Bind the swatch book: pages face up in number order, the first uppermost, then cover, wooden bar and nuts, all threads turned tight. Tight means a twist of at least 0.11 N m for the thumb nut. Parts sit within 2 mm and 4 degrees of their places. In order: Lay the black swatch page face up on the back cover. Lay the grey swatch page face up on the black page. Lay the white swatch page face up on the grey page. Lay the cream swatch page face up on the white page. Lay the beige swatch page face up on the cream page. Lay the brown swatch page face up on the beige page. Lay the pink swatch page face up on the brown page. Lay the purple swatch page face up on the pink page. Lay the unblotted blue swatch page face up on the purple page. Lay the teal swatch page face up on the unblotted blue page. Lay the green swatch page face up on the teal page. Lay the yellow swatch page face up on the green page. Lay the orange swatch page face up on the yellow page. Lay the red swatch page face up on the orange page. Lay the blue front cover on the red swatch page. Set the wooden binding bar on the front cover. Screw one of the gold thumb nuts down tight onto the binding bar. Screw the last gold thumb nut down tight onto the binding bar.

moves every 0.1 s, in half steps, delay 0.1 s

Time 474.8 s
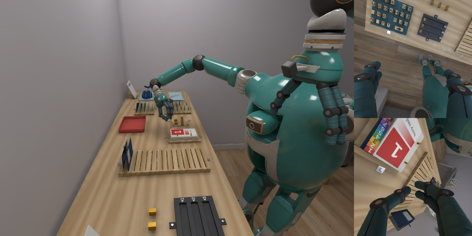C523 R481608500532572438568437462007t500487645i512511646m488512647e532539547 L566543343500600500466500594126t500575645i512426647m488426647e639495331

R422490421525468527500
R424492420525468529500
R427494418523468529500
R429496417523468527500
R432500419525468527500
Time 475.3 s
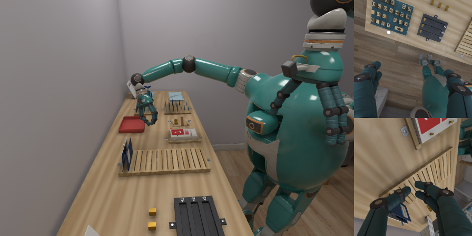C523 R460606478525591467591466476007t500487645i512511646m488512647e515538521 L566543343500600500466500594126t500575645i512426647m488426647e639495331

R438502420525468529500
R444504424525468529500e479498392
R451504427525466529500
R459506431523468527500
R470514433518478520500
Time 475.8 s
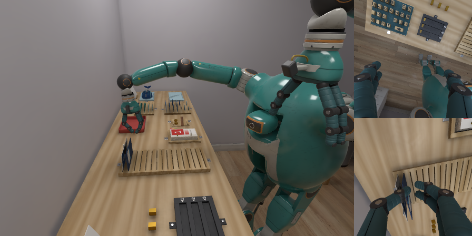C523 R445607458506600495600494501007t500487645i512511646m488512647e510539492 L566543343500600500466500594126t500575645i512426647m488426647e639495331

R480512437512486513500
R489508461505494507500
hold
hold
hold
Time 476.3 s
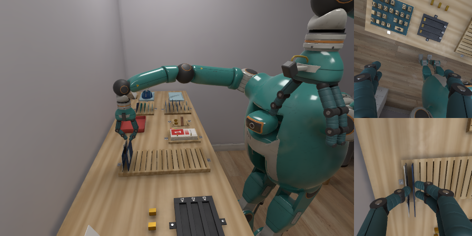C523 R443609450500600500600500507007t500487645i512511646m488512647e510542482 L566543343500600500466500594126t500575645i512426647m488426647e639495331

R502518500
R504534499498498498500
R505532493
R503518484
R502514480
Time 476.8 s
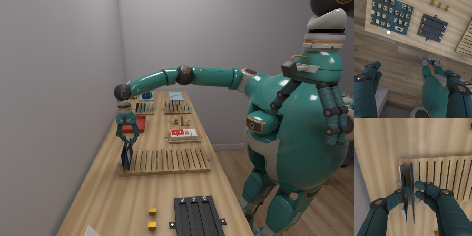C523 R443614448501600500600499508007t500487645i512511646m488512647e509545481 L566543343500600500466500594126t500575645i512426647m488426647e639495331

R502516480
R501516486
R499514494
R500508498
Rt500499501
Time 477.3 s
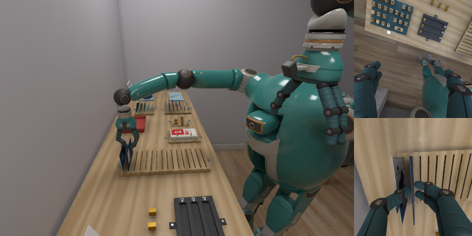C523 R444618445500600500600500508006t500488645i512511646m488512647e510549478 L566543343500600501466500594126t500575645i512426647m488426647e639495331

hold
Rt500502501i500497500m500495500
Rt500503501i500496501
Rt500504501m500494500
Rt500505500i500495500m500495500
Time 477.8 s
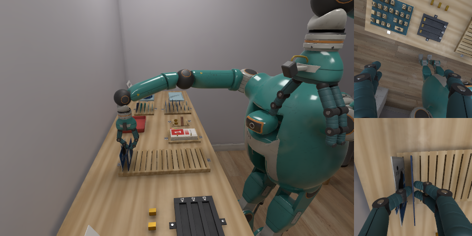C523 R444618445500600500600500508001t500491646i512509647m488508647e510549478 L566543343500600501466500594126t500575645i512426647m488426647e639495331

Rt500503498i500498498m500497498
Rt500509495i500493496m500492496
R500502500t500514492i500490495m500488494
Rt500515492i500489495m500488494
Rm500487494
R500494500
